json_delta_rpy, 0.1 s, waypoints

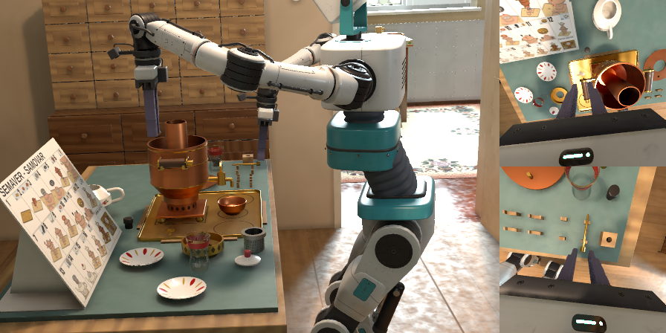R 412 -239 58, 13 3 -99, 26 -96 0, 27. L 523 363 285, 0 0 -100, 24 -97 0, 26. Base. Camera -182 1933 675, 27 -92 -28, -96 -27 -4

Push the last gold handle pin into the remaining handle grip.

{"right": {"position": {"x": 1.3, "y": 0.5, "z": -18.0}}, "left": {"position": {"x": -0.3, "y": 0.1, "z": 0.1}}}
